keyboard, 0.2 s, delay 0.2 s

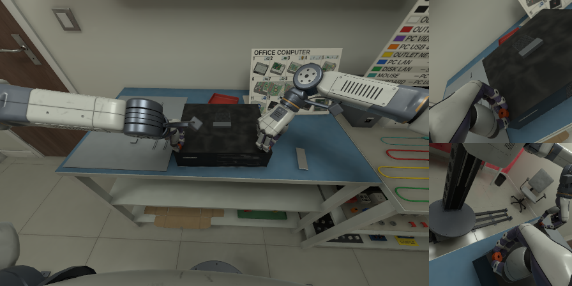R 181 403 349, 0 100 0, -84 0 -55, 11, tips 15 33 124, 24 59 125, 6 58 125, -10 43 56, -22 42 51. L -124 404 351, 1 100 -2, -3 -2 -100, 11, tips 15 -33 124, 24 -60 126, 6 -59 125, -10 -43 56, -22 -42 50. Base. Head 4 48. Camera 510, 0 74 67, 100 0 0

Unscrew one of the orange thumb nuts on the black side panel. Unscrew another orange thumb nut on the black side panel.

R> a1 w1 q26 x11 index 0 1 0 middle 0 0 1 L> a1 f1 q25 x11 thumb 0 2 0
